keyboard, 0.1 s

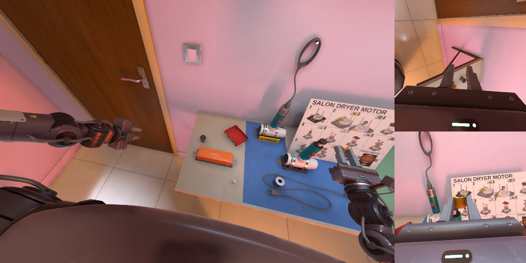R 535 474 259, 23 0 97, 97 0 -23, 25. L -264 529 374, 24 79 57, 30 -62 73, 25. Base. Camera 755, 0 81 59, 100 0 0

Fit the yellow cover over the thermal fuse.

R> x6 B -3 8 0.0
